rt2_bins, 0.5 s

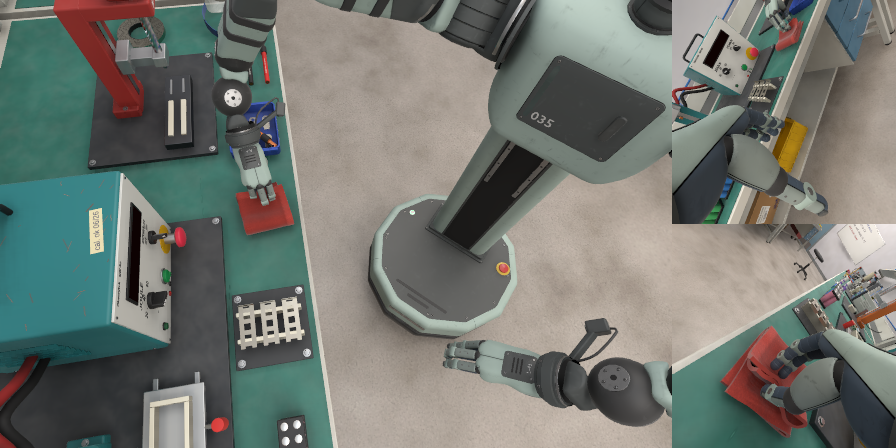R 383 -411 36, 4 6 -100, 60 80 7, 17, tips 13 25 104, 20 55 105, 5 55 105, -8 33 55. L 446 90 121, 0 -1 -100, -26 96 -1, 81, tips 13 10 103, 18 -89 104, 3 -89 105, -11 -90 102. Camera 637 -78 760, -35 -22 -91, -58 81 3

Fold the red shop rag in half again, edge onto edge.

0 128 127 127 128 128 128 199 128 131 128 129 124 128 128 124 128 128 128 128 128 128 128 128 128 128 0 128 128 128 128 128 128 128 128 128 128 128 128
